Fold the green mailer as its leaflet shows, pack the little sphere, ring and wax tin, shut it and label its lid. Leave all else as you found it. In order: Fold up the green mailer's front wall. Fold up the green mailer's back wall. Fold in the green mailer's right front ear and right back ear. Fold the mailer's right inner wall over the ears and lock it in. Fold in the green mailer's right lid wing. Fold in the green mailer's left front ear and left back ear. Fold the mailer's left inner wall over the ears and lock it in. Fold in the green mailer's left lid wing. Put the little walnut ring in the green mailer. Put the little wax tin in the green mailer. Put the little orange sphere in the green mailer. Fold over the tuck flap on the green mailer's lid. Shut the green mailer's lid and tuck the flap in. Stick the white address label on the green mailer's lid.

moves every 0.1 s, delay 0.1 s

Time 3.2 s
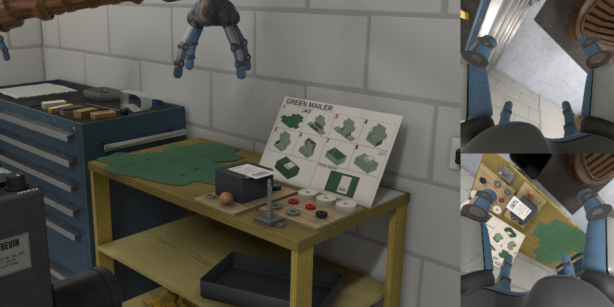C516 R491557640500600500439500579195t500390679i609500679m500609679r391500679e471500536 L289563758500600500561500421196t500610679i610500679m500390679r390500679e372513701

B534500502
B529500501
B523500501
B516500501
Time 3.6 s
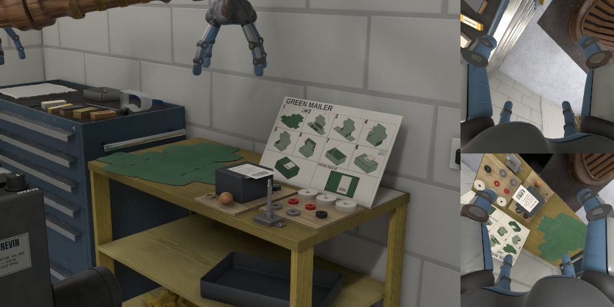C516 R502557650500600500438500579195t500390679i609500679m500609679r391500679e483500546 L299564767500600500562500421196t500610679i610500679m500390679r390500679e383513711

B508500501
hold
hold
hold
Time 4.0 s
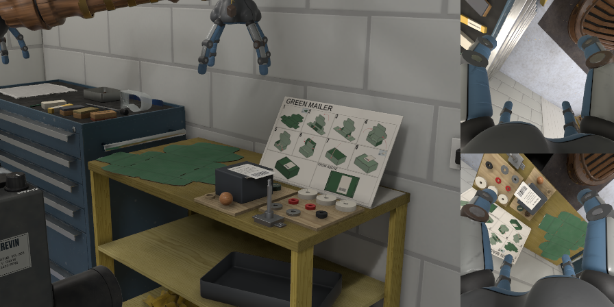C516 R503556652500600500438500579195t500390679i609500679m500609679r391500679e486500549 L301563768500600500562500422196t500610679i610500679m500390679r390500679e386513714

hold
hold
hold
hold
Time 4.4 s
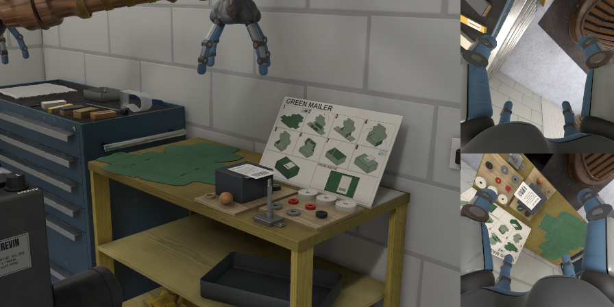C516 R503557652500600500438500578195t500390679i609500679m500609679r391500679e486500549 L301563768500600500562500421196t500610679i610500679m500390679r390500679e386513714

L498500498
hold
hold
R493508502503501500500t500506500i494500500m500494500r506500500 L515501497501508500500e513483482
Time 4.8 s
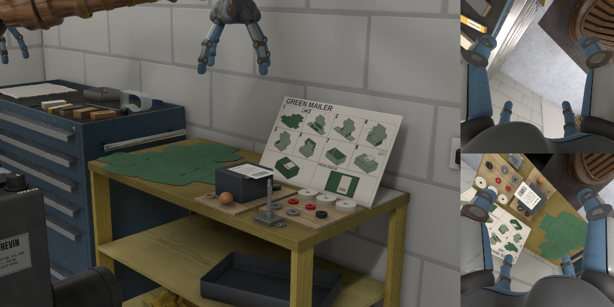C516 R503556652500600500438500579195t500390679i609500679m500609679r391500679e486500549 L301563768500600500562500422196t500610679i610500679m500390679r390500679e386513714

R484519507507503499500t500512500i489500500m500489500r511500500 L540501494503520500500e528476460
R479526508509505499500t500511500i489500500m500489500r511500500 L556499491504527501500e535488448
R478526507510505499500t500509500i489500500m500489500r511500500 L560498489505528501500e532498447
R477527507511505499500t500506500i489500500m500489500r511500500 L558500490504528500500
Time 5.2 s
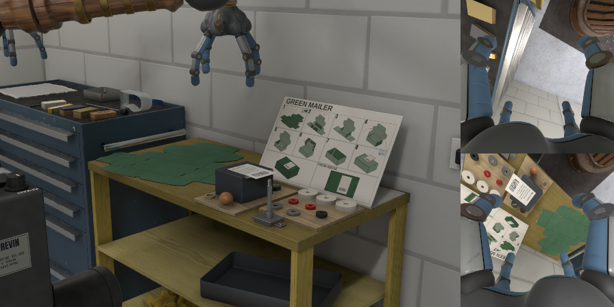C516 R496565655501600510442493581176t500402679i598500679m500598679r402500679e487505545 L319563766500600504535504407196t500610679i610500679m500390679r390500679e396507700

R476526508511504500500t500505500i489500500m500489500r511500500 L555501492504527500500
R475526508510504500500t500505500i489500500m500489500r511500500 L553501493503527500500
R475526507509505499500t500507500i489500500m500489500r511500500e500521490 L553501493503526499500e514498459
R475526506509504499500t500508500i489500500m500489500r511500500e499521490 L553501493503525499500e512498460
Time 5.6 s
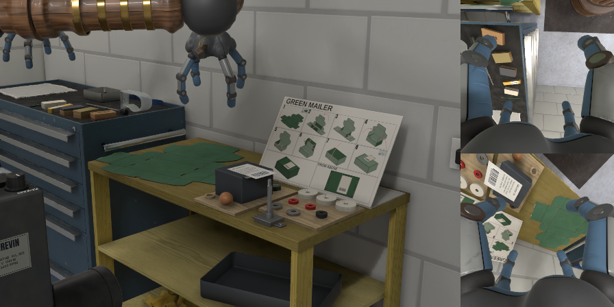C516 R487576659504597524448481583156t500409679i585500679m500585679r415500679e488516539 L344563763502599510494510401196t500610679i610500679m500390679r390500679e406509679

R475526505509504499500t500508500i489500500m500489500r511500500e499524490 L551501493502524500500e510500464
R476526505509504499500t500508500i489500500m500489500r511500500e498526490 L550501494502523500500e507500469
R476527504509504499500t500509500i489500500m500489500r511500500e497527490 L550501494502522500500e505500472
R476527502509504500500t500509500i488500500m500488500r512500500e496528490 L548501494501521500500e505500474
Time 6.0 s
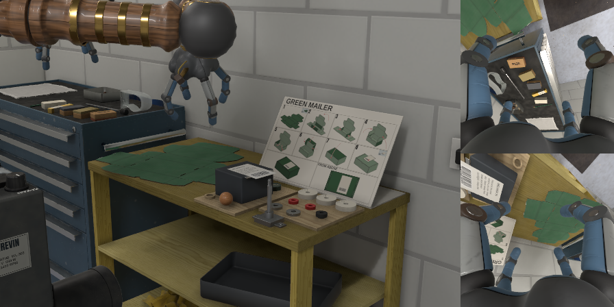C516 R477587662507593537453471583132t500420679i571500679m500571679r429500679e487526534 L367563760505599512459513410196t500610679i610500679m500390679r390500679e411509662

R475526502508504500500t500509500i488500500m500488500r512500500 L547501494501521500500e503500478
R476526501508504499500t500509500i488500500m500488500r512500500 L546502494501520500500e502501482
R476526500508503499500t500511500i487500500m500487500r513500500 L545505495501519500500e502503483
R476526500508503499500t500512500i487500500m500487500r513500500 L544509495501519500500e501503487
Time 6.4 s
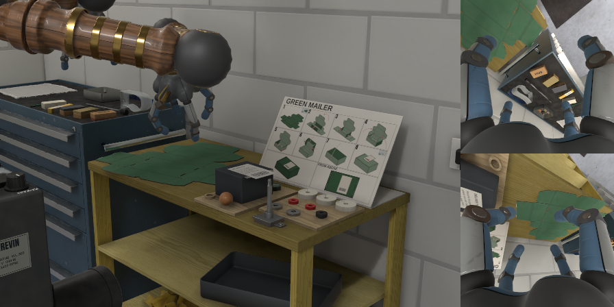C516 R467599663511587548458461582107t500431679i557500679m500558679r442500679e485539529 L389563757508599511433514427196t500610679i610500679m500390679r390500679e412509652

R475526499507504499500t500512500i487500500m500487500r513500500 L544513494500519501500e501506490
R474526498507504499500t500513500i487500500m500487500r513500500 L544518494500519501500e501509492
R474526498508503499500t500513499i487500499m500487499r513500499 L543523495501520500500e501512492
R474527497508503499500t500513499i487500499m500487499r513500499 L542527495500520500500e501514494
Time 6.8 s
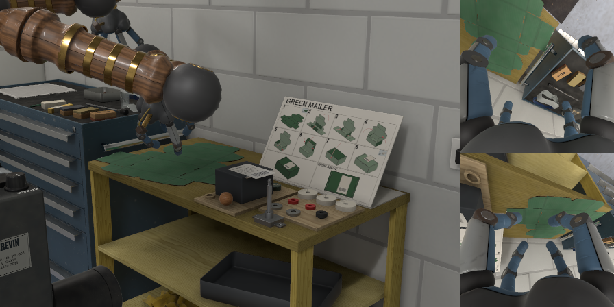C516 R457610663515581557462452579075t500447679i542500679m500542679r458500679e480554525 L409570755508599509414512450196t500610679i610500679m500390679r390500679e413513646

R475526497507504499500t500513500i487500500m500487500r513500500e480539490 L542530495500520501500e500518499
R474526496507504500500t500512500i495500500m500495500r505500500e489523496 L541535496500521501500e500525502
R474527495507503500500t500511500i495500500m500495500r505500500e475540487 L541539496500521501500
R474525495507503499500t500506500i498500499m500498499e465547483 L540539496500521501500
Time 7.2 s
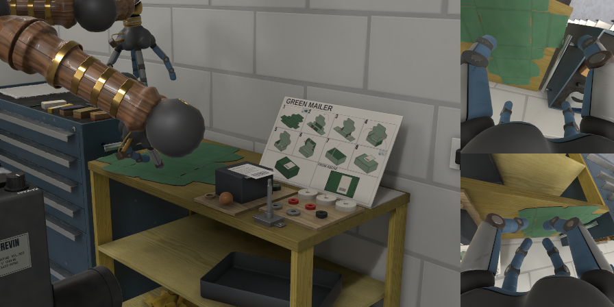C516 R446621662518574565465443575047t500463679i530500679m500530679r470500679e472570520 L428584752508599506403509479196t500610679i610500679m500390679r390500679e413522644

R472526494507504499500t500507497i485500494m500485494r515500494 L539542495500522501500
R473526493506503499500t500502500i499500500m500498500r502500500 L537546496500522501500
R473526492506503499500t500504501i501500501m500501501 L537549496500522501500
R474526492507504499500t500502502 L537550496500522502500e496522519
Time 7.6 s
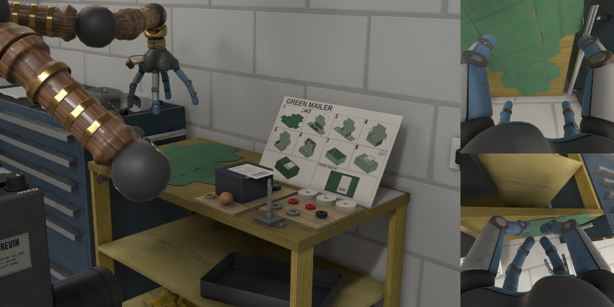C516 R435632659522567571468436570033t500470678i523500677m500523677r477500677e457588513 L446603750506600503401505513196t500610679i610500679m500390679r390500679e412532647

R473526491507503499500t500503498i496500498m500496498r504500498 L537551497500522502500e495520525
R474526490506503500500t500501500i501500501m500501501r499500501 L535551497500522502500e493521528
R475525490505503500500m500502501r498500501 L532551497500522502500e491522532
R480519492504502500500t500500501r496500501 L525541498499517501500e491515532
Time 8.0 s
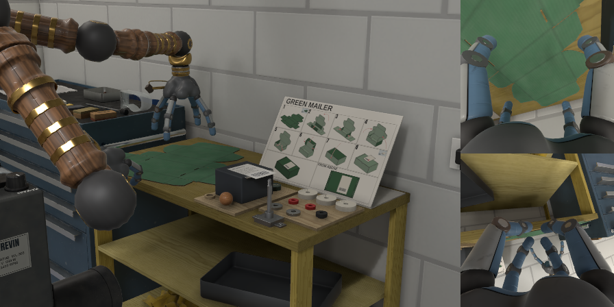C516 R424642655527559576471430565032t500472678i525500678m500524678r476500678e441599505 L463625748501600501411500545196t500610679i610500679m500390679r390500679e410542656

R489509496 L511521499500508500500
Ri501500500
R499501499500500500500
L498500501500500499500
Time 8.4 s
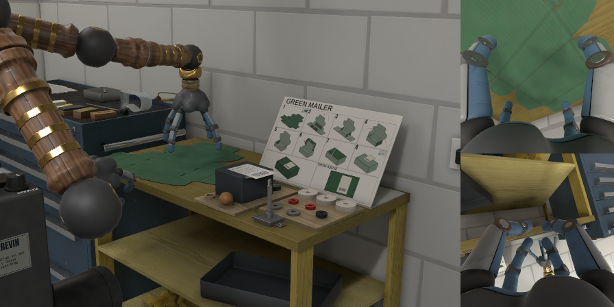C516 R420646654528557577472428563035t500473679i527500679m500527679r473500679e435602501 L468633747499600500417499555196t500610679i610500679m500390679r390500679e407546663

hold
hold
hold
L498500500
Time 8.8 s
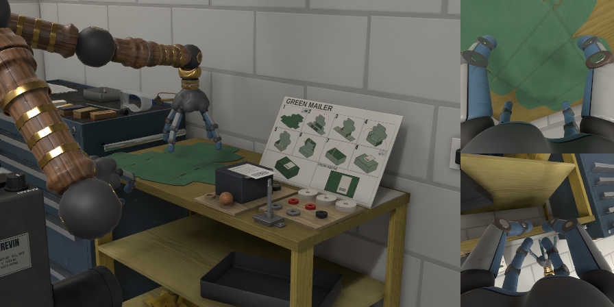C516 R420646654528557577472428563035t500473679i527500679m500527679r473500679e435602501 L468633748500600500417500556196t500610679i610500679m500390679r390500679e407546663

R498501500 L497500500
hold
hold
hold
Lt500517491i514500493m500486493r486500493
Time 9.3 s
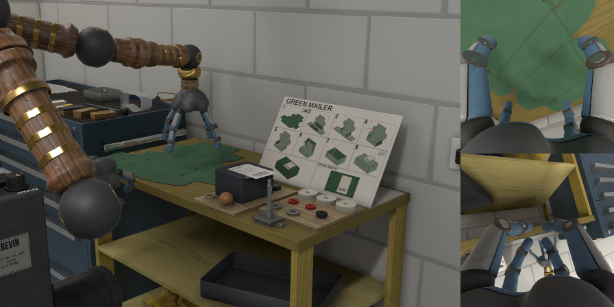C516 R420646654528557577472428563035t500473679i527500679m500527679r473500679e435602501 L467633748500600500417500556196t500610679i610500679m500390679r390500679e407546663

Lt500522487i515500492r485500492
Li516500492m500486493r484500492
Li515500491m500488492r485500491
Li514500491m500490494r486500491
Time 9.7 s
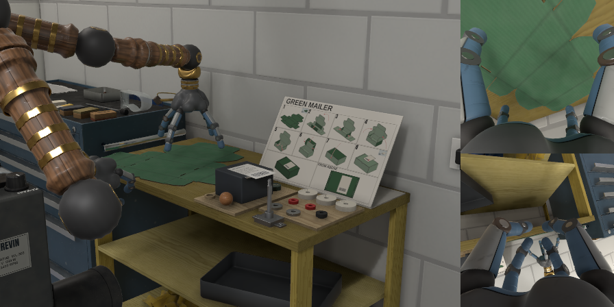C516 R420646654528557577472428563035t500473679i527500679m500527679r473500679e435602501 L467633748500600500417500556196t500631667i625500671m500376672r374500671e407546663

Li511500492r489500492
Li508500494m500497498r492500494
hold
hold
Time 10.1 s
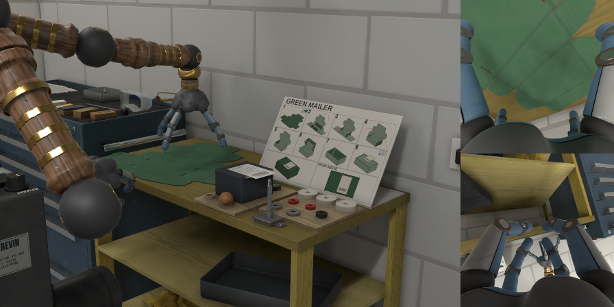C516 R420646654528557577472428563035t500473679i527500679m500527679r473500679e435602501 L467633748500600500417500556196t500632666i638500662m500368667r361500662e407546663

L498520502500499500500i501500499r499500499
L498538503
L497538503
L498526501
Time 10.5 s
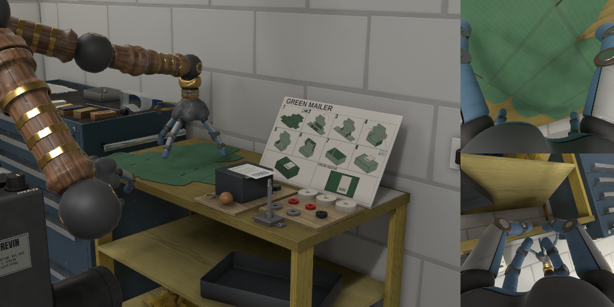C516 R420646654528557577472428563035t500473679i527500679m500527679r473500679e435602501 L467643748499600500416499555196t500632666i640500661m500368666r360500661e405551666

L498515500
L498509499500499499500
L498506499t500504498
L498506500t500503498m500502501
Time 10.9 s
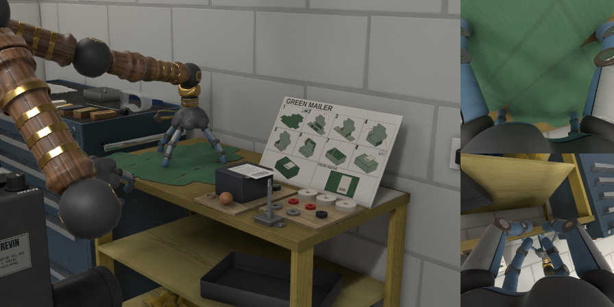C516 R420646654528557577472428563035t500473679i527500679m500527679r473500679e435602501 L467648748500600500416500555196t500633665i640500661m500367666r360500661e404554669

hold
R499501501 Lt500501499i498500501m500503502
L497505496500501501500m499504503r501500501
L494505479500505501500i497500502m499505504r502500501e505500475
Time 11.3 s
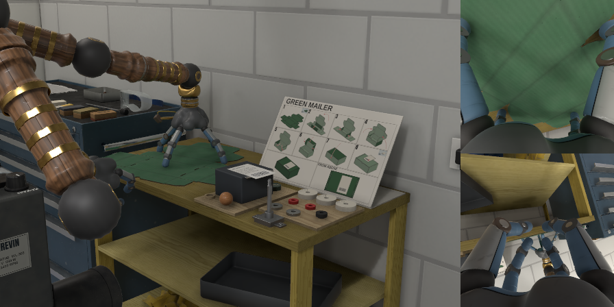C516 R420646654528557577472428563035t500473679i527500679m500527679r473500679e435602502 L467648748501600500416501555196t500636663i640500660m500367665r360500660e404554669

L491505461501510501500
L491504453501512501500
L491505457501511501500
L492505466501509501500t500500501i502500499m505500499r499500499
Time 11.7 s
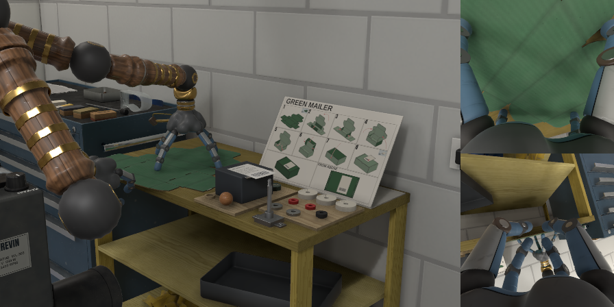C516 R420646654528557577472428563035t500473679i527500679m500527679r473500679e435602502 L465648734501600499424502565196t500637662i639500661m497368667r361500661e406555652

L493505474501507502500t500501499m507499498r497499498
L495505483501505502500t500501499i503499499m509498498r496499498
L497504489501503501500t500501499i502499499m507500499r495499497e500499490
L498501494t500502499i499499500m504502502
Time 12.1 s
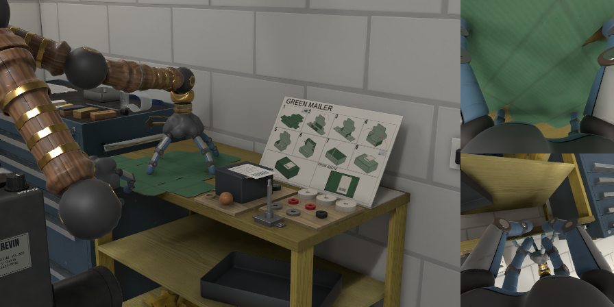C516 R420646654528557577472428563035t500473679i527500679m500527679r473500679e435602502 L463648724501600500430501571196t500639661i643500659m504365664r358499659e406558640

L499496498i497500502m499505504r501500501
L500489502i496501502m493503503r504501502
L502481503i498501501m489504503
L503479503500501500500i499500500m495500500
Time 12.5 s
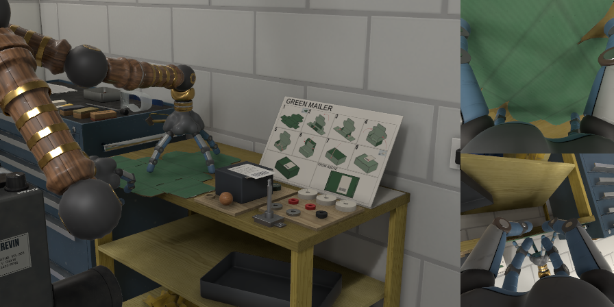C516 R420646654528557577472428563035t500473679i527500679m500527679r473500679e435602502 L464645724500600500430500572196t500641660i640500661m501368667r359500660e407556638

L501488503m500499500
Li502500499m503499499
Li502500499
hold
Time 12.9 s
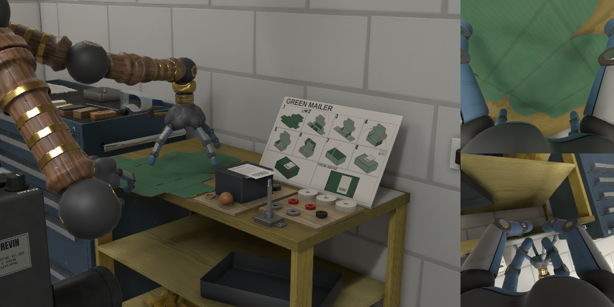C516 R420646654528557577472428563035t500473679i527500679m500527679r473500679e435602502 L464641725500600500431500572196t500641660i640500660m499368667r361500661e407554638

L499497501
L502486503m501499500
L503480504
L502487503
hold
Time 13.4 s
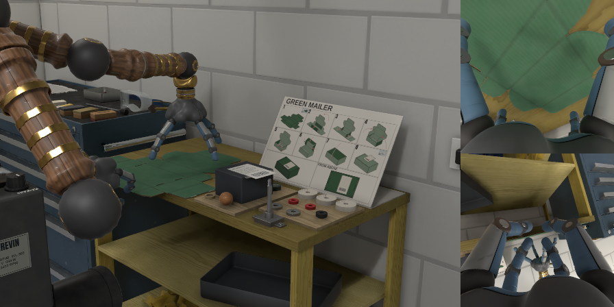C516 R420646654528557577472428563035t500473679i527500679m500527679r473500679e435602502 L466636726500600500431500572196t500641660i640500660m500367666r361500661e408552639

hold
hold
hold
L498500499
L499500498
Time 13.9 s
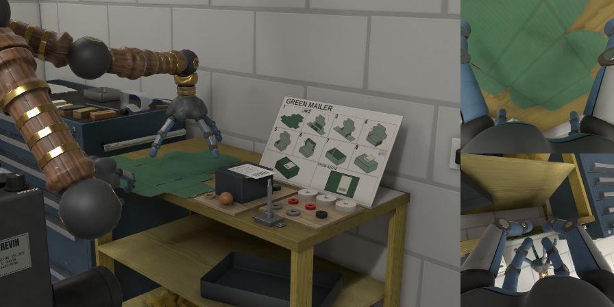C516 R420646654528557577472428563035t500473679i527500679m500527679r473500679e435602502 L466635726500600500431500572196t500641660i640500660m500367666r361500661e408551640

hold
hold
hold
Lt500496502i499500500m500512507r511500507
Lt500480513i486500509m500518509r513500509
